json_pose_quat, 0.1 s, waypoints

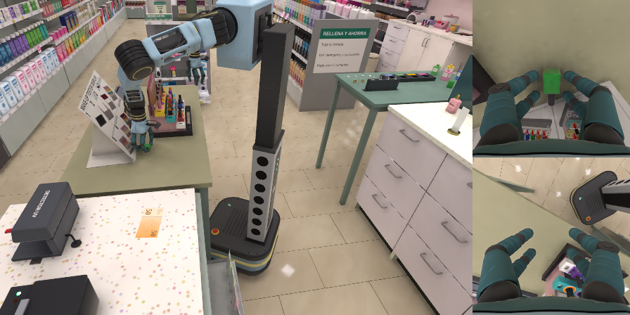R 402 -244 1035, 1 0 -100, -86 51 -1, 52, tips 18 -34 131, 19 34 131, -19 34 131, -19 -34 131. L 390 302 921, 0 0 -100, -16 99 0, 36, tips 18 26 132, 19 -26 131, -19 -26 131, -19 27 131. Base. Camera -334 1146 1610, 26 -77 -58, -94 -34 3
{"right": {"position": [0.402, -0.244, 1.035], "rotation": [0.003, -0.493, 0.870, -0.002], "gripper": 0.052, "thumb": [0.018, -0.034, 0.131], "index": [0.019, 0.034, 0.131], "middle": [-0.019, 0.034, 0.131], "ring": [-0.019, -0.034, 0.131]}, "left": {"position": [0.390, 0.302, 0.921], "rotation": [0.001, -0.081, 0.997, 0.001], "gripper": 0.036, "thumb": [0.018, 0.026, 0.132], "index": [0.019, -0.026, 0.131], "middle": [-0.019, -0.026, 0.131], "ring": [-0.019, 0.027, 0.131]}, "base": [0.000, 0.000, 0.000]}

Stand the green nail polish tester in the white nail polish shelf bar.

{"right": {"rotation": [0.004, -0.495, 0.869, -0.002]}, "left": {"position": [0.390, 0.302, 0.917], "rotation": [0.001, -0.082, 0.997, 0.001], "gripper": 0.026, "thumb": [0.018, 0.021, 0.132], "index": [0.019, -0.022, 0.131], "middle": [-0.019, -0.021, 0.131], "ring": [-0.019, 0.022, 0.131]}, "base": [0.000, 0.000, -0.001]}
